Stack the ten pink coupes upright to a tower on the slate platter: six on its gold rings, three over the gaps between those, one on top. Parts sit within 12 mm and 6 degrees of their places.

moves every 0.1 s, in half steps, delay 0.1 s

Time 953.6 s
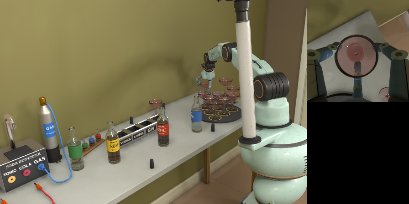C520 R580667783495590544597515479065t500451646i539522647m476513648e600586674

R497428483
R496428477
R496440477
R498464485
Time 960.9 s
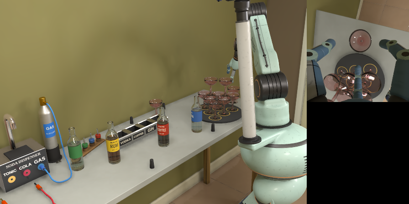C520 R619646740497591540545537419093t500438647i552530646m465521647e615536646

R497532504499506503500
R499514503
hold
R500500500
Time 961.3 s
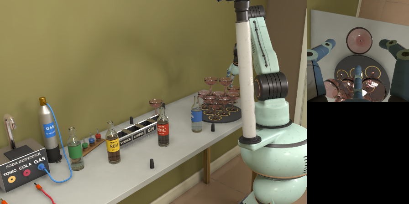C520 R618650740497592540542537417093t500438647i552530646m465521647e615538648

hold
R501502502501500502500
R500512504
R499526510
R498548522
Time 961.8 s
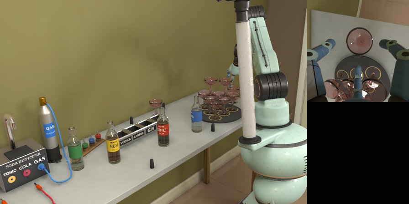C520 R618651740497591540542538417093t500438647i552530646m465521647e616539649

R499564528500502500500
R498564526
R498554522501500502500
R500536516
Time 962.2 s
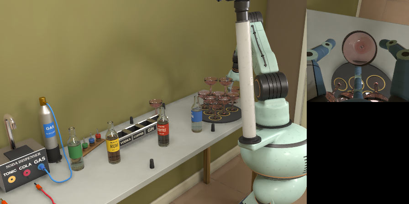C520 R618665746497592540541538417093t500438647i552530646m465521647e616550659

R500522509
R498510505
hold
hold
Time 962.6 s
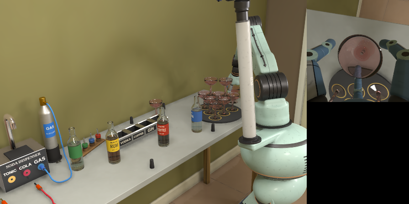C520 R618669748496591540541538417093t500438647i552530646m465521647e616552660

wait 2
Rt500511500i493496500m504497500
Rt500512500m503498501
Rt500512500i493496500
Rt500511500i493496500m503498501
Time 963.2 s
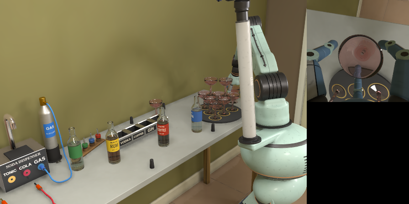C520 R618669748496591540541538417083t500446647i548527646m467519647e616552660

Ri493496500m504498501
Ri494496500m504497500
Ri494497500m505497500
Ri495497500m505497499
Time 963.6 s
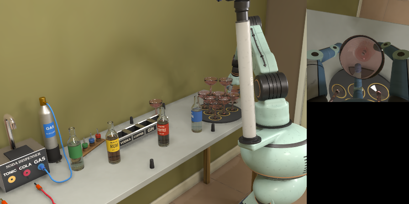C520 R618669748496591540541538417068t500456647i540523646m470517648e616552660

Rt500501499i494497500m505497499
Rt500502499i495496500m505497499
Rt500504499i495496500m505497500
Ri495495499m504498500
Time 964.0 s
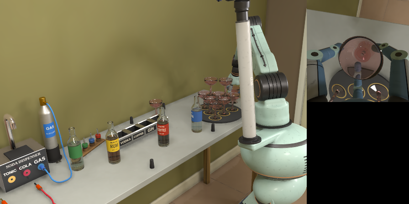C520 R618669748496591540541538417060t500456646i536522647m476514647e616552660

R500498500t500505500i495494499m503498500
R501488497t500506500i494493499m505498499
R501474497
R503450496
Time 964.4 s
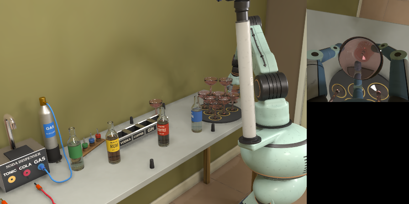C520 R618668748496591540541538417058t500457647i536521647m478513647e616551660

R503430494498502501500
R502426492500504500500t500499500i497498500m502498499
R501436490500504500500i495497499m503496498
R502462495t500499500i493495499m504495498
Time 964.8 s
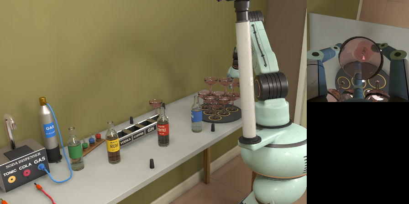C520 R619655747497591540539538417057t500457647i537521647m479513647e616544654

Rm505495498
Rt500503499m507496497
R500500500t500505499i494495499m508497497
R498496497
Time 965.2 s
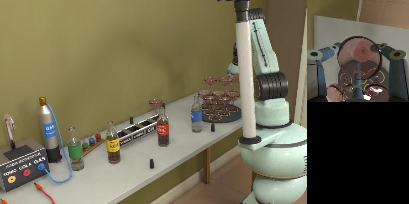C520 R619650746497592540539538416057t500454647i535520647m478510647e616542651

R491482491
R483464486499498498500
R470436475499496498500
R459416468500494500500
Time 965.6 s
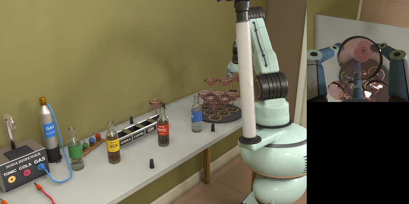C520 R617646744497592540539538416057t500455646i535520647m479511647e615539649

R449406466500492500500
R445408467500492500500
R440412467500490500500
R438416463498488501500
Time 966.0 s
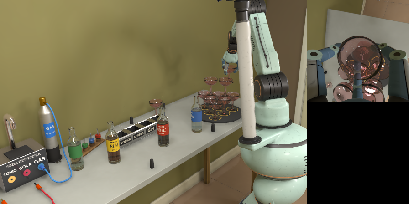C520 R607628737495591540544538419057t500455646i535520647m479511647e612530636

R437426453498486501500
R436436442500486500500
R443450426500486500500
R449462412498484501500
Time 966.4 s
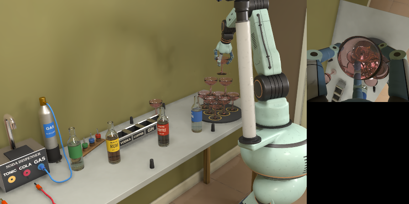C520 R593612727492591540551538423057t500455646i535520647m479511647e609523623

R459480402498484501500
R465496396498486501500
R472514396498486501500
R476534403498486501500
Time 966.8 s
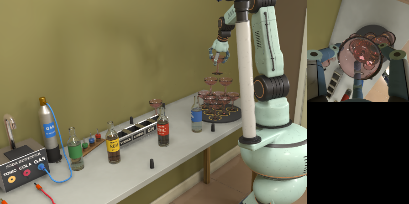C520 R583607704487591539560538430057t500455646i535520647m479511647e611516601

R480562422500488500500
R485584444499492498500
R491588471497496499500
R494584490
